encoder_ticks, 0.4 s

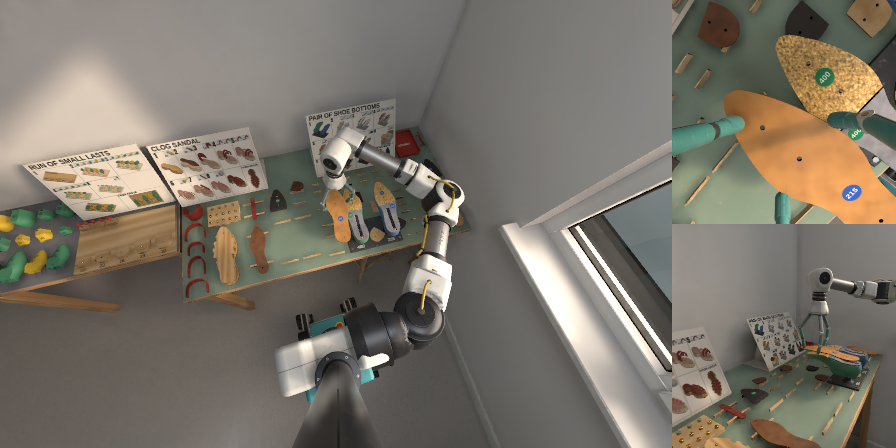R joints 77 43 -70 93 -101 99 40, 549 -164 970, 4 1 -100, -99 -13 -4, 91, tips 0 -49 200, 47 26 200, -46 25 200. Torso joints 378. Base. Camera 55 -25 1880, 39 -12 -91, -29 -96 0
2929,2541,1250,3109,898,3170,2499,91,0,-49,200,47,26,200,-46,25,200,378,0,0,2048

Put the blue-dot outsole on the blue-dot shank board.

2920,2680,1274,3106,918,3160,2361,76,0,-50,200,43,25,200,-41,24,200,378,0,0,2048
